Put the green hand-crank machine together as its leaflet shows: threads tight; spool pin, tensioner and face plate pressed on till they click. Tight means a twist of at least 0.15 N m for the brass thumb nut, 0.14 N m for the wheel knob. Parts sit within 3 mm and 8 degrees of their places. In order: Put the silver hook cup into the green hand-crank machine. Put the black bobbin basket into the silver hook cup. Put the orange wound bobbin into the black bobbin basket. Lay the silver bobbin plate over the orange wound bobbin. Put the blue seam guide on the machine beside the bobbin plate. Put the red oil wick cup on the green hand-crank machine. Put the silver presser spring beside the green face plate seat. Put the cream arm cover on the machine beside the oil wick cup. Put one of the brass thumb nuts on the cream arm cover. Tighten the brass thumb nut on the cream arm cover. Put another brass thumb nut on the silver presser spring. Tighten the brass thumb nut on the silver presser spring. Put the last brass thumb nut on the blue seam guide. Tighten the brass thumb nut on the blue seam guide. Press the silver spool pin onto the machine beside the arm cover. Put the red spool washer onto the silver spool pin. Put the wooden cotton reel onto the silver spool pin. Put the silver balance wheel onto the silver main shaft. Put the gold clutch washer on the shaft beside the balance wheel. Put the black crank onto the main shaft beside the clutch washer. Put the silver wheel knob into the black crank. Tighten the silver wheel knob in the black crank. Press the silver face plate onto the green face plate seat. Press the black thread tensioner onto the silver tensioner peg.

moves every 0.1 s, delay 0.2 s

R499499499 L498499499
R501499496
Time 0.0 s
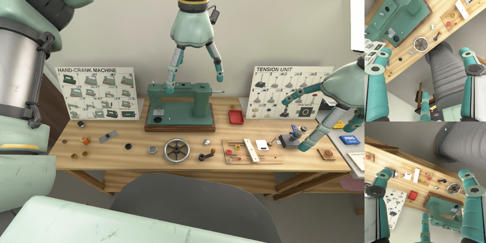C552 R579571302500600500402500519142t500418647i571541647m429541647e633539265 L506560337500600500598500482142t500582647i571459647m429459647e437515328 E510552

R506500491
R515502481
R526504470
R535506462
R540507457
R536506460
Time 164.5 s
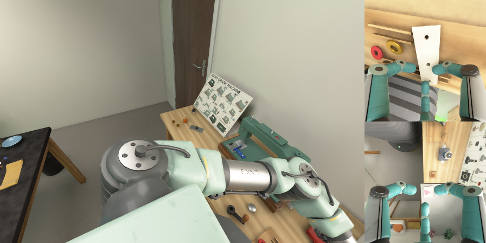C541 R598579179500600500599500489040t500472633i524514633m476514633e579531113 L583673248472595513585531458041t500525631i527485634m474485634e565586294 E565541

Lt500513505
Lt500513504i500499500
Lt500513504
Lt500511504
L500502503t500510505
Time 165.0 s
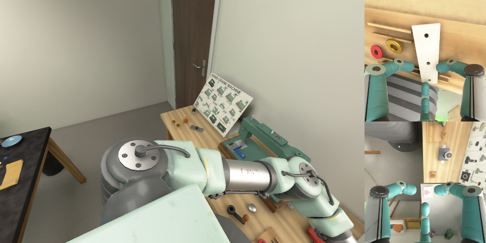C541 R598579179500600500599500489040t500472633i524514633m476514633e579531113 L583672248473595512585530457050t500533632i529483635m471483634e565586294 E565541

L500501503
L500499502t500509506
L501494501
L502486499
L502478496t500501502
L502472494t500493498
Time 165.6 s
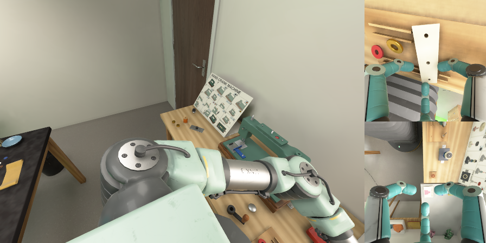C541 R598579179500600500599500489040t500472633i524514633m476514633e579531113 L583672248473595513585530457054t500538636i529483635m471483634e565585294 E565541

L501474494t500492497
L500481496
hold
hold
hold
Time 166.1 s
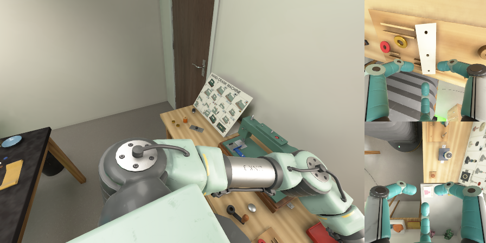C541 R598579179500600500599500489040t500472633i524514633m476514633e579531113 L584664246472595513585531458051t500535635i529483635m471483634e566580294 E565541

L499498501
hold
hold
hold
hold
L499503500499498499500
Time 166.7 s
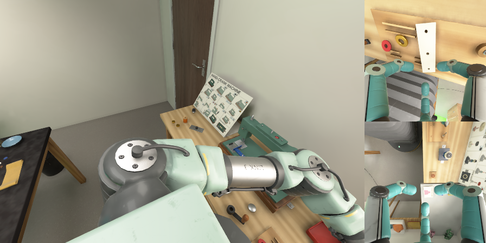C541 R598579179500600500599500489040t500472633i524514633m476514633e579531113 L584663246472595513585531458051t500534635i529483635m471483634e567579294 E565541

L498508501499496499500
L498517501498494498500
L497524502497493498500
L497525503497494498500
L496522503t500498498i497502498m504502498
L497515503t500490498i496503498
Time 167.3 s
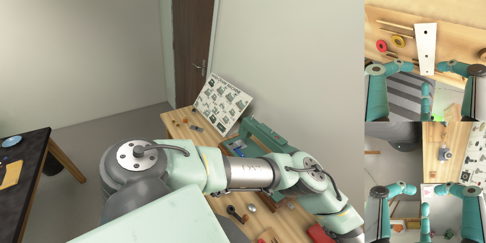C541 R598579179500600500599500489040t500472633i524514633m476514633e579531113 L584667246473596510588529462051t500534635i529483635m471483634e565583295 E565541

L497509502500499499500
Li495503499m505503499
L498502501t500506501i499501500m504502500
Lm504502500
Lt500492497i496503497m502501498
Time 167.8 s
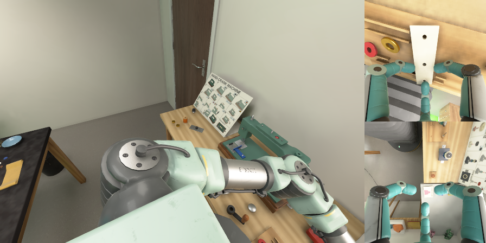C541 R598579179500600500599500489040t500472633i524514633m476514633e579531113 L584673246474596507589527464041t500527634i526484633m475486632e564587296 E565541

Li495503497m502501498
Li495504497
Li494507497m502501499
Lt500493497i494508496
Lt500492497i493509496m503502499
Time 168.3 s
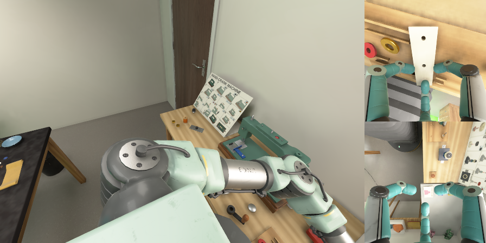C541 R598579179500600500599500489040t500472633i524514633m476514633e579531113 L584674247474596507590527465037t500527633i524482633m479488631e563587296 E565541

hold
Lt500491496i491510495m503502499
hold
Lt500490495i490511494m502501498
L498498500t500489494i489511493m502501498
L498495500
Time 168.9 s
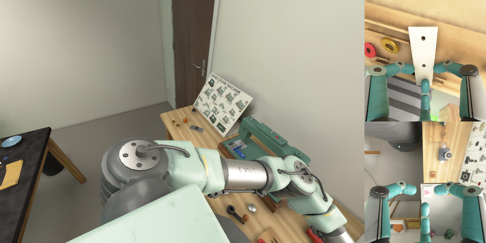C541 R598579179500600500599500489040t500472633i524514633m476514633e579531113 L584674247474596507590527465034t500526634i524482633m483490629e563587296 E565541

L499488500500499500500
L501479501500498500500i491513494
L502468509500494498500
L503458519501490497500
L503449531501485495500i493513494
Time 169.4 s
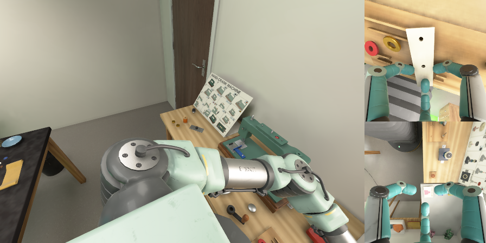C541 R598579179500600500599500489040t500472633i524514633m476514633e579531113 L584671246474596507590527465032t500525634i523481633m485491628e564586296 E565541

L503444540501482494500t500491495m499500501
L502443547501479494500m499499501
L501443550501478494500i494512495
L501444552501478495500m499499501e479469553
L501445553501478495500e475469552
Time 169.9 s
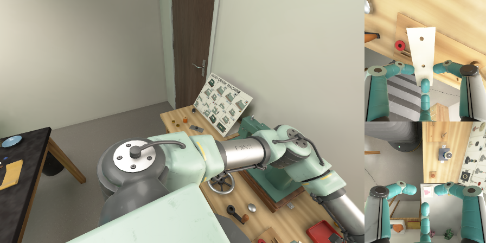C541 R598579179500600500599500489040t500472633i524514633m476514633e579531113 L586653257479598504596521483033t500525634i523481633m485491628e563574312 E565541

L501447555500478495500
L501448556500478495500
L501450558499478495500
L502452559499477495500
L503454561499477495500
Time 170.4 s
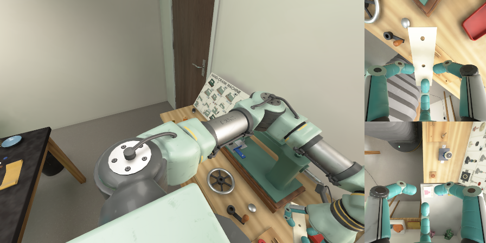C541 R598579179500600500599500489040t500472633i524514633m476514633e579531112 L587633278486599499598514513033t500525634i524482633m484490629e553561333 E565541

L504455562499477495500
L504457563498478496500
L505459564498478496500
L506461565497478496500
L507464566497477496500
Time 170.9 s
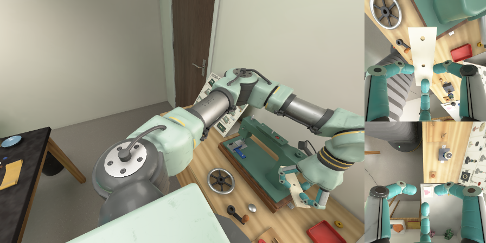C541 R598578178500600500599500489040t500472633i524514633m476514633e579531112 L590615301494600494590508542034t500525633i524482633m484490629e539551349 E565541

L508466567497477496500
L508470569497477497500
L509475570497479497500
L510481570497480497500
L510490566497484498500
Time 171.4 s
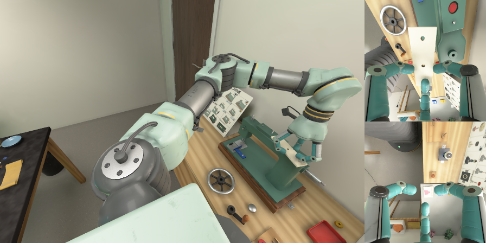C541 R598578178500600500599500489040t500472633i524514633m476514633e579531112 L594601326502599489574507567034t500525633i524482633m484490629e527545357 E565541

L510500559498489498500
L507508544499494499500
L504512528
L501511514
L500507505
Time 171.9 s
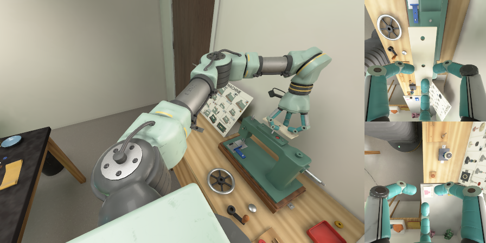C541 R598578178500600500599500489040t500472633i524514633m476514633e579531111 L599598351507599485559508580034t500525633i525482633m484490629e524544358 E565541

hold
hold
hold
hold
hold
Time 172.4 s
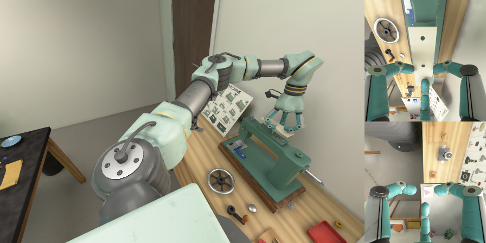C541 R598578178500600500599500489040t500472633i524514633m476514633e579531112 L600602354507599485559508581034t500525633i525482633m484490629e525546358 E565541

hold
hold
Li492512494m500500499
hold
L498498499
Lt500490495i492513493m501501500
Li491513493
L498499499
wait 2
Lt500491495i492512494m499500500
Lm499499501
L499501500t500492496i493512495m498499501
L499503500
L500505501501500500500
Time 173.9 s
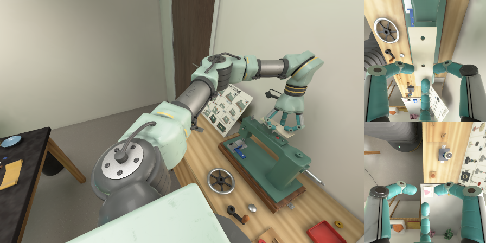C541 R598578178500600500599500489040t500472633i524514633m476514633e579531112 L600602354507599485559508581033t500525634i525482633m484491629e525546358 E565541

L500506501
L500506501501500501500t500491495i492512493m501500499
L500506500501500501500
L499506500i491512493m501501499
L499506500t500490495i490512493m502501500
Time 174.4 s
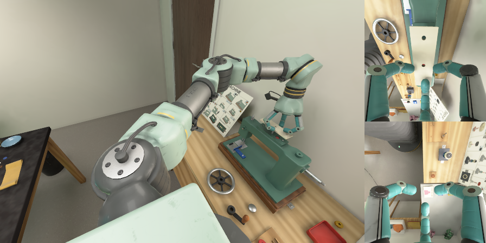C541 R598578178500600500599500489040t500472633i524514633m476514633e579531112 L600604354506599486559508581034t500526634i525482634m483490629e525547358 E565541

L499507500501500500500t500489494i489513492m502501499
L499507500
L499507500t500490495i490512493
L499506500t500491495i491512494m499500501
L498506500m498499501
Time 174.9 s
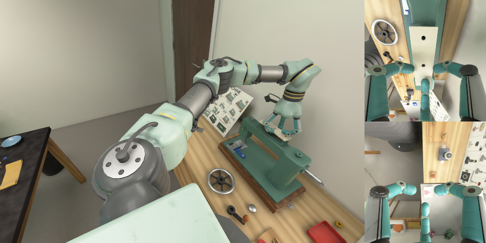C541 R598578178500600500599500489040t500472633i524514633m476514633e579531112 L600607354506599487559507581032t500525634i525482633m486492627e526549358 E565541

L498506500i492511494
L498506500
L499506500
L499506499i491512494
L499506499i491512493m501500500
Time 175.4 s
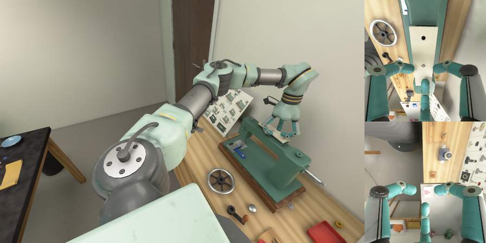C541 R598578178500600500599500489040t500472633i524514633m476514633e579531112 L600610355506599487559507581034t500525634i525482633m484491628e526550358 E565541

hold
Lt500490495i490512493
Li490513493m501501499
hold
hold
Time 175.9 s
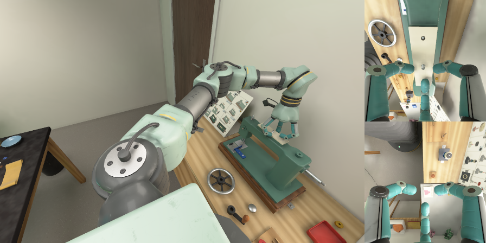C541 R598578178500600500599500489040t500472633i524514633m476514633e579531112 L600612355506599487558507581033t500525634i525482633m485491628e526552358 E565541

Lt500494497i493507496
Lt500499499i499501499
Lt500501500i501499500m499499501
Lt500503500i502499501m497498501
Lt500505500i504498503m496497501
L498499500i504498503m496498500
hold
Lt500502499i500502498m495497502
Lt500501499i497504496m494497503
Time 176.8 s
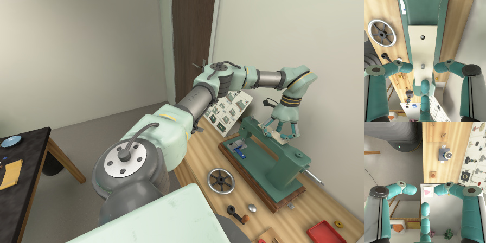C541 R598578178500600500599500489040t500472633i524514633m476514633e579531112 L600612354506599487559507581041t500530634i528480636m482489628e526552358 E565541

L498496500i497504497m494497503
L499492500m496498502
L499483500
L499475499i500501500
L498469499i500501500
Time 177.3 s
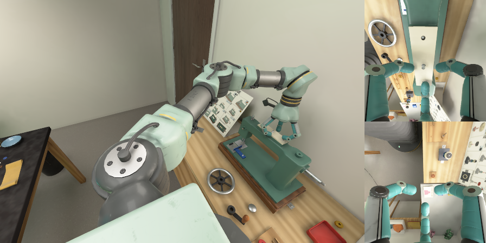C541 R598578178500600500599500489040t500472633i524514633m476514633e579531112 L600612355506599487559507581045t500531633i527483633m475486631e526551358 E565541

L498468499
L498474500
L499482500
L499490500
hold
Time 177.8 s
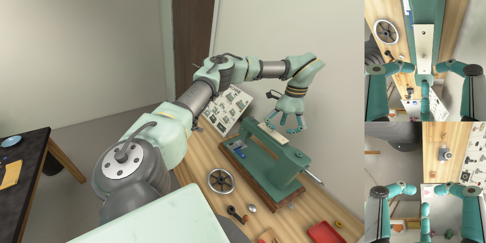C541 R598578178500600500599500489040t500472633i524514633m476514633e579531112 L600602355506599487559507581045t500531632i527484633m474485632e526546358 E565541

hold
hold
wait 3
L498495500
L498490500
L498486500
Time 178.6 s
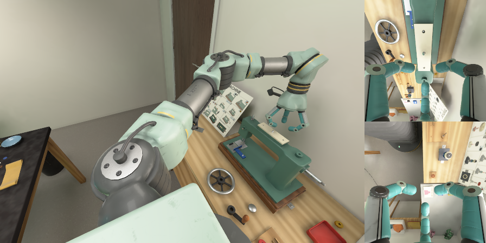C541 R598578178500600500599500489040t500472633i524514633m476514633e579531112 L600600355506599487559507581045t500531632i527484633m474485632e526544357 E565541

L498485499
hold
L499493499
hold
hold
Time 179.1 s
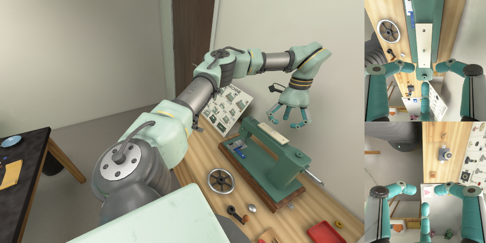C541 R598578178500600500599500489040t500472633i524514633m476514633e579531112 L600595355506599487558507581045t500531632i527484633m474485632e526542357 E565541

hold
Lm499499501
Lt500506505i505497505m494496506
Lt500521514i519490513m481489514
Lt500535514i530483514m471483514
L498499500t500542507i534481508m467481508
Lm477487502
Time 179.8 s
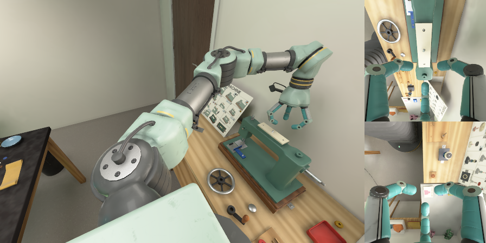C541 R598578178500600500599500489040t500472633i524514633m476514633e579531112 L600595354506599487559507581062t500539640i533480639m466480640e526542357 E565541

Lt500515498i515491498m485491498
hold
Lm496498499
hold
B500497494
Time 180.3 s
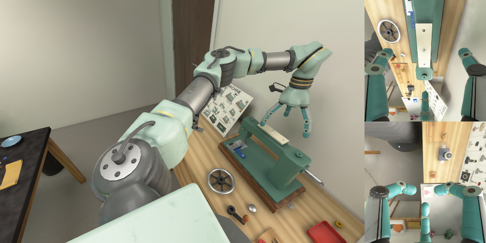C541 R598578178500600500599500489040t500472633i524514633m476514633e579531112 L600595355506599487559507581142t500581646i570460647m431460647e526542357 E565541

B501490480
B502481462
B502473447
B502469438
B502469438
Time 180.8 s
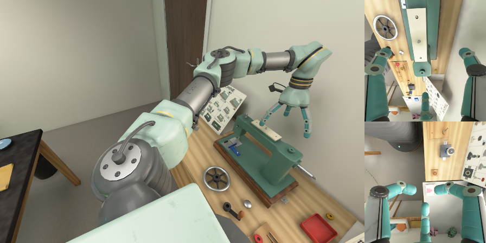C542 R598578178501600499599499489040t500472633i524514633m476514633e580531109 L601595354506599487558507581142t500582646i571459646m429459646e528542354 E565541

B501473446
B501480461
B501490480
B501494487
B503490477
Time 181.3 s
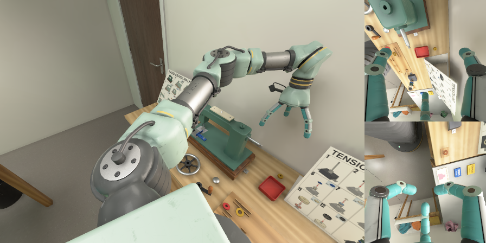C541 R597579179500600501599500489040t500472633i524514633m476514633e577531114 L599595355505599488559507581142t500582646i571459646m429459646e524542360 E565541

B507482459
B509475445
B510471438
B510471439
B508476447
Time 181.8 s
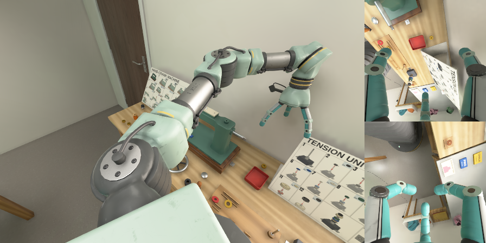C542 R599577177501600499599499489040t500472633i524514633m476514633e581531108 L601596354506599486558507581142t500582646i571459646m429459646e529542353 E565541

B505483463
B502493482
hold
hold
hold
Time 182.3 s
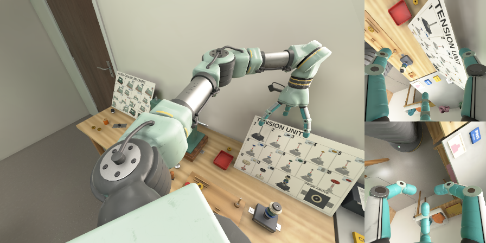C541 R597579179500600501599500489040t500472633i524514633m476514633e577531114 L599595356505599488559507581142t500582646i571459646m429459646e523542360 E565541

hold
hold
hold
hold
hold
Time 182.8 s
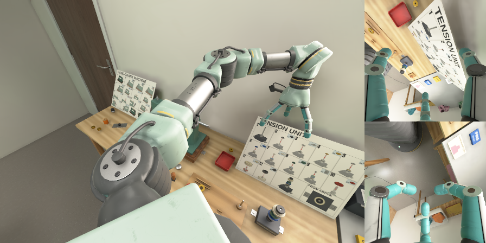C541 R598578178500600500599500489040t500472633i524514633m476514633e579531111 L600595354506599487559507581142t500582646i571459646m429459646e526542356 E565541

hold
hold
hold
hold
hold
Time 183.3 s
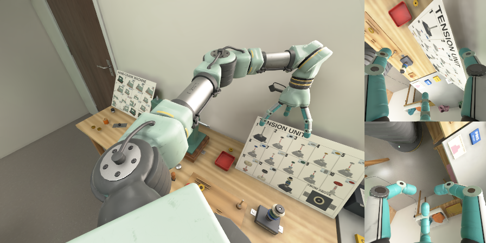C541 R598578178501600500599499489040t500472633i524514633m476514633e579531111 L600595355506599487558507581142t500582646i571459646m429459646e526542357 E565541

L492497494t500491500i493504500m507504500
L484496489501501500500t500487500i489507500m511506500
L471494478501502500500t500488500i490506500m510506500
L458492468501502500500t500492500i490506500m509505500
L448490460501503500500t500494500i490506500m510506500
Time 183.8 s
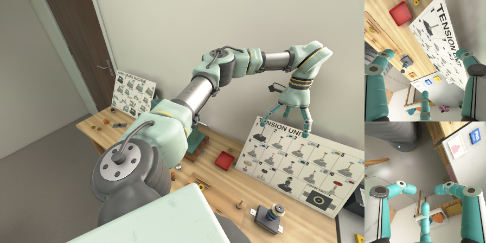C541 R598578178500600500599500489040t500472633i524514633m476514633e578531112 L599595353506599488559507581131t500574647i564463647m436463647e524542358 E565541

L441490456502503500500t500495500i490506500m510506500
L437491455502504501500t500495500i490506500m510505500
L434494457502504501500t500494500i490506500m510506500
L432499464501504501500t500492500i490506500m510506500
L431506473501504501500t500491500i490506500m510506500
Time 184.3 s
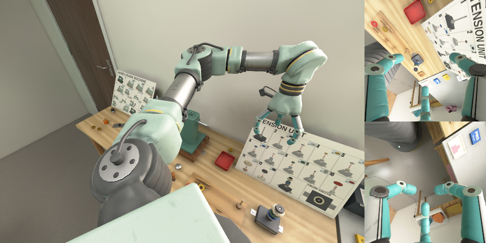C541 R598578178500600500599500489040t500472633i524514633m476514633e579531112 L580592339506599490562504579101t500562647i549472647m451472647e509541365 E565541

L434517489501504502500t500491500i490506500m510506500
L440529504501504502500t500492500i489506500m510506500
L455540521501504502500t500490500i489506500m511506500
L470548533501504501500t500488500i489506500m511506500
L487553542502504501500t500488500i495503500m505503500
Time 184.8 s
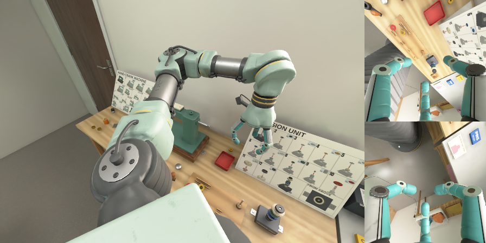C541 R598578178500600500599500489040t500472633i524514633m476514633e579531112 L555596331504600493566503575069t500549647i534481647m466480647e492544370 E565541

L500555547502503501500t500488500i495503500m505503500
L510555549503503501500t500488500m504502500
L516554550503504501500t500498499i495503498m505503498
L520553549t500495498i490506496m510506496
L523553549503504500500t500498500i498501500m502501500
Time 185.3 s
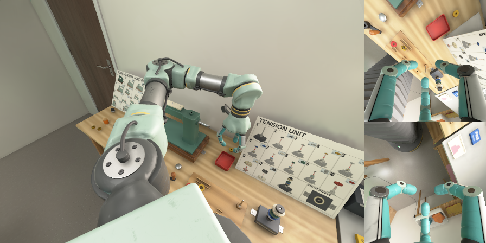C541 R598578178500600500599500489040t500472633i524514633m476514633e579531112 L550616346502600494569503572040t500530647i523487647m476486647e482553371 E565541

L525552549503504500500t500493499i495503499m505503499e532519497
L527552549503504500500t500490497i491505496m509505496e536520495
L528551548503504500500t500501501i503498501m498499501e540522493
L529551547503503500500t500503502i508495503m493496503e544525490
L528550545503503500500m491495503
